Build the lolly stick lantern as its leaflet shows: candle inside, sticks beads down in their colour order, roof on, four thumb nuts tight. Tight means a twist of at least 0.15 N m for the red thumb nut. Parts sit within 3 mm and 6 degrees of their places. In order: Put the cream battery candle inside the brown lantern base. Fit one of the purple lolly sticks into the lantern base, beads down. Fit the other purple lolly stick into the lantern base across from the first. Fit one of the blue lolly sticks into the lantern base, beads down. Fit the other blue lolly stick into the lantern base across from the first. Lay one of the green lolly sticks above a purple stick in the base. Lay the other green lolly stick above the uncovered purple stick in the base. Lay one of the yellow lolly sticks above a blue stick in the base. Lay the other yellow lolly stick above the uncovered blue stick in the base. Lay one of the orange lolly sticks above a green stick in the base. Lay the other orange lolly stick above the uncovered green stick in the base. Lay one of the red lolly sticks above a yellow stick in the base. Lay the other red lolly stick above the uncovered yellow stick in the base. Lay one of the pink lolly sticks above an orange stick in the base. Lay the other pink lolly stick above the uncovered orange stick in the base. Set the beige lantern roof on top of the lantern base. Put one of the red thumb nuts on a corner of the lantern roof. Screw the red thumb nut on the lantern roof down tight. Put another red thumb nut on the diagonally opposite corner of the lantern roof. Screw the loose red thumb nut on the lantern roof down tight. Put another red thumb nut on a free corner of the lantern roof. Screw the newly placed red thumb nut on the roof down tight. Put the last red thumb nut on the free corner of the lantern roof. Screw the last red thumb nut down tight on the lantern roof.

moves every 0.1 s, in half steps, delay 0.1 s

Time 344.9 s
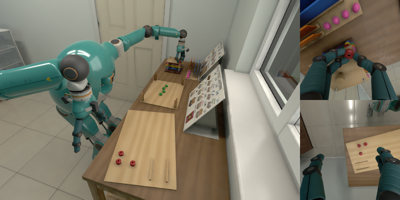C535 R453606351500600500531500595126t500425646i512574647m488574647e381568355 L571639605500600500425500434011t500514644i512482646m488491645e497575597

Lt500487495i500511497
L502500500t500496498i500504499m500501500
L500498500t500501500i500499500m500499500
Lt500502500i500498500m500498500
L500498500t500503500i500497500m500496500
Lt500504500i500497500m500495500
Lt500506500i500495500m500488501
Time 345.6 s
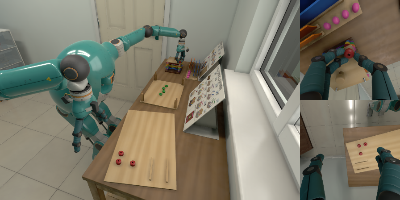C535 R453606351500600500531500595126t500425646i512574647m488574647e381568355 L571639605500600500424500435017t500517645i512479647m488488645e497575597

Li500498500m500490501
Lt500504501i500501500
L502500498i500501500m500497501
L505498495i500501500
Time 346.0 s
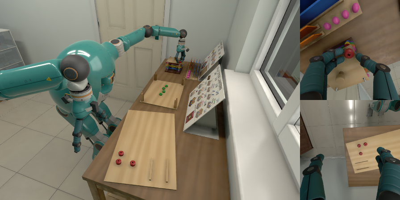C535 R453606351500600500531500595126t500425646i512574647m488574647e381568355 L571639605500600500424500435028t500523645i512476647m488478646e497575597

L507498493500476500500
L505500497500438500500e505496495
L502502498500416502500
L500502500500410502500
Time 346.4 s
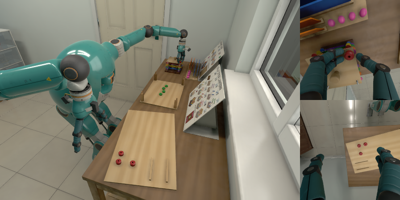C535 R453606351500600500531500595126t500425646i512574647m488574647e381568355 L573639604500600500447500415029t500524646i512477647m488477647e498575596

L500502500500410500500
L502500500500410500500
L502498500500410500500e501494496
L502500500500410500500t500499500i500501500m500501500
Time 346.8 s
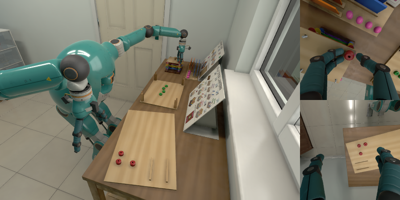C535 R453606351500600500531500595126t500425646i512574647m488574647e381568355 L573639604500600500513500401029t500524646i512477647m488477647e499575596

L502500500500434500500t500495500i500509500m500505500
L500500500500470500500i500507500
Lt500495500m500505500
L500500500t500495500i500501500m500505500
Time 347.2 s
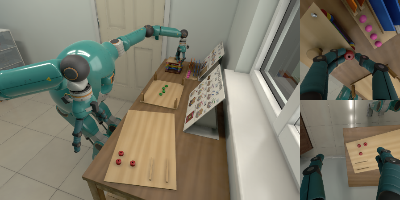C535 R453606351500600500531500595126t500425646i512574647m488574647e381568355 L573639604500600501550500413021t500520646i512482647m488481647e499574595

Lt500499500i500502500m500501500
Lt500493497i500507498m500505498
Lt500487494i500512495m500509496
Lt500486494i500513495m500511496
Lt500486494
Lt500485494i500513496m500512496
L500500500t500482492i500515494m500513495
Lt500481491i500516494m500515494
L500502500498506500500
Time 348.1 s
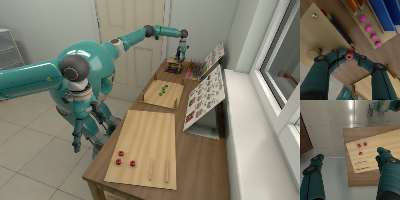C535 R453606351500600500531500595126t500425646i512574647m488574647e381568355 L573639604500600501549500413014t500516645i512485646m488485646e499574595

L500504500500518500500m500514495
L500506500500524500500t500482492i500515494
L500504500500526500500
L500504500500528500500
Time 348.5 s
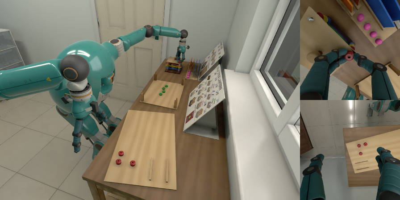C535 R453606351500600500531500595126t500425646i512574647m488574647e381568355 L573639604500600500540500408013t500515644i512485646m488485646e499575595

L500504500500530500500
L500504500500530500500
L500504500500528500500t500483493m500511496
L502504500500522500500
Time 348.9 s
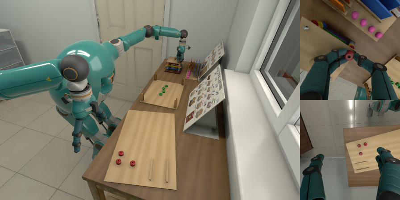C535 R453606351500600500531500595126t500425646i512574647m488574647e381568355 L573639604500600500520500402012t500516644i512485646m488487646e499575596

hold
hold
L502504500500504500500
L502504500500514500500
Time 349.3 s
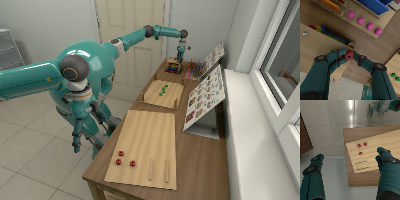C535 R453606351500600500531500595126t500425646i512574647m488574647e381568355 L573639604500600500511500401013t500516645i512485646m488487646e499575596

L502504500500526500500t500484493i500514494m500509496
L502504500500530500500
L502504500500532500500
L502504500500534500500m500509497
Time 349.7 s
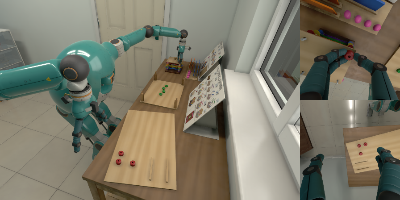C535 R453606351500600500531500595126t500425646i512574647m488574647e381568355 L573639604500600500496500400013t500516645i512485646m488487645e499575596

L502504500500532498500t500483492i500516494
L502504500500520498500t500482492i500517494m500509497
Li500518493
Lm500506498
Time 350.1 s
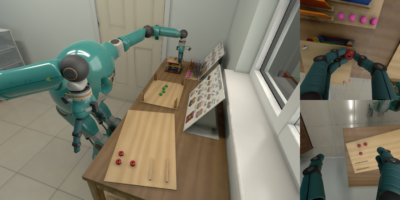C535 R453606351500600500531500595126t500425646i512574647m488574647e381568355 L572639604500600500477500403012t500516645i512483646m488489645e498575596

hold
Lt500486494i500514495m500504498
L502502500t500495499i500505499m500502500
L500500500t500501500i500499500m500499500
L500498500t500502500i500498500m500498500
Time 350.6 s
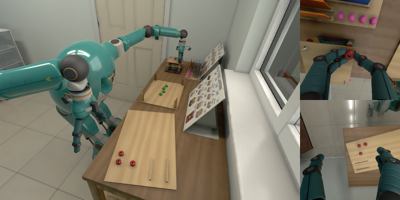C535 R453606351500600500531500595126t500425646i512574647m488574647e381568355 L572639604500600500476500403011t500515645i512484646m488489645e498575596

Lt500505500i500496500m500496500
L500500500t500505500i500496500m500495500
Lt500506500i500495500m500490501
Lt500504500m500489501
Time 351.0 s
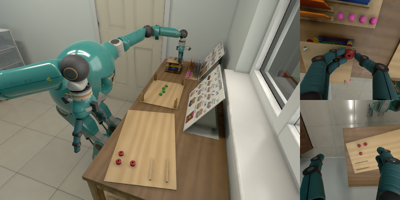C535 R453606351500600500531500595126t500425646i512574647m488574647e381568355 L572639604500600500476500403021t500521645i512480646m488485645e498575597

Li500498500m500491501
L502498500m500497501
L506496499500498502500
L506498499500474502500e509494487
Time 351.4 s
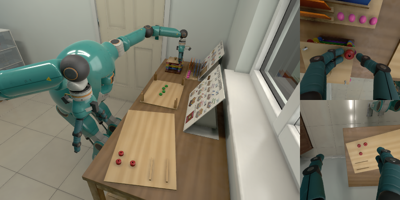C535 R453606351500600500531500595126t500425646i512574647m488574647e381568355 L572639604500600500476500403030t500524645i512477647m488476646e498575596

L502502498500444500500
L502500500500430500500
L502500502500428500500t500499500i500502500m500502500
L502500500500450500500t500491500i500510500m500510500
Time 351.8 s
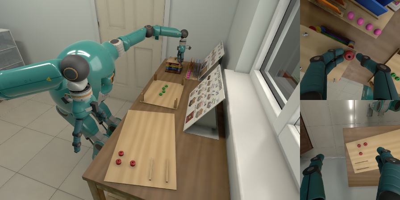C535 R453606351500600500531500595126t500425646i512574647m488574647e381568355 L573639604500600500510500401030t500524645i512477647m488477647e499575595

L500500500t500496499i500503499m500503499
Lt500500501i500501500m500501500
Lt500496501i500502500m500505500
Lt500497501i500499501m500504501
Lt500495500i500499500m500505500
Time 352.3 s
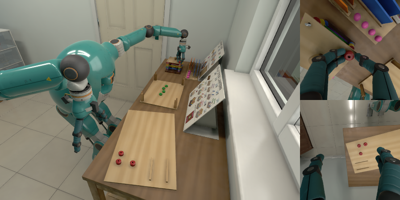C535 R453606351500600500531500595126t500425646i512574647m488574647e381568355 L574639604500600500532500405021t500520646i512481646m488481647e499575595

Lt500494497i500504498m500504498
Lt500486493i500511496m500511495
Lt500481491i500515495m500515494
Lt500481491i500514495m500515493
Lt500481491m500516493
